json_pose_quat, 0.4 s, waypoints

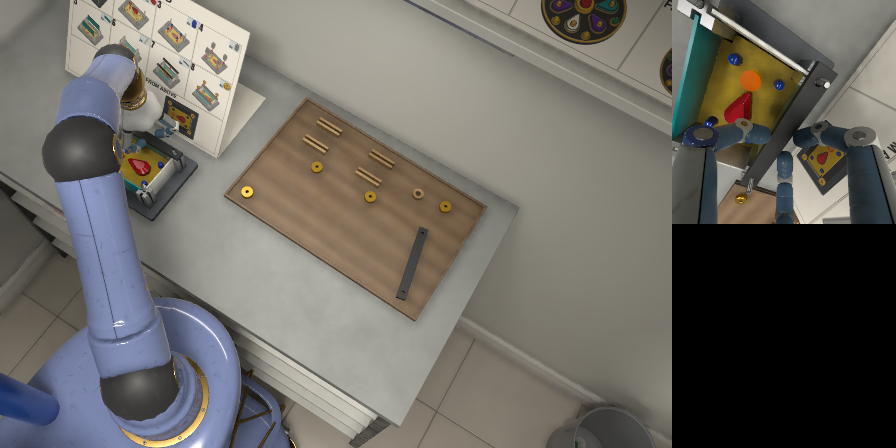R 470 361 916, 7 0 -100, 100 1 7, 25, tips 0 -24 132, 16 10 131, -16 10 131. Base. Camera 39 -266 2079, 38 15 -91, 53 -85 7
{"arm": {"position": [0.470, 0.361, 0.916], "rotation": [0.023, 0.702, 0.712, 0.023], "gripper": 0.025, "thumb": [0.000, -0.024, 0.132], "index": [0.016, 0.010, 0.131], "middle": [-0.016, 0.010, 0.131]}, "base": [0.000, 0.000, 0.000]}

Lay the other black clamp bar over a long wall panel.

{"arm": {"position": [0.470, 0.360, 0.930], "gripper": 0.045, "thumb": [0.000, -0.030, 0.132], "index": [0.026, 0.015, 0.133], "middle": [-0.026, 0.015, 0.132]}}
